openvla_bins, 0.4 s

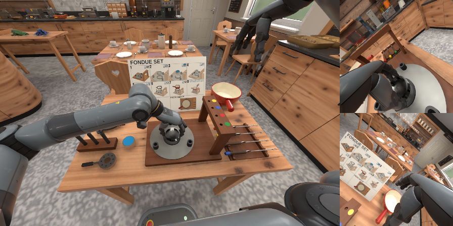R 260 -210 386, 0 70 71, -13 -71 70, 96, tips 17 -13 122, 29 106 123, 6 107 125, -18 107 121. L 10 88 504, 0 71 71, -100 6 -6, 58, tips 17 -10 124, 27 -85 125, 6 -85 125, -14 -42 57. Base. Camera 1287, 0 -70 -71

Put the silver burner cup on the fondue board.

128 128 128 128 128 128 255 128 128 128 128 128 128 128 128 128 128 128 128 128 134 135 128 129 127 116 128 128 128 128 128 128 128 128 128 128 128 128 128 128 128
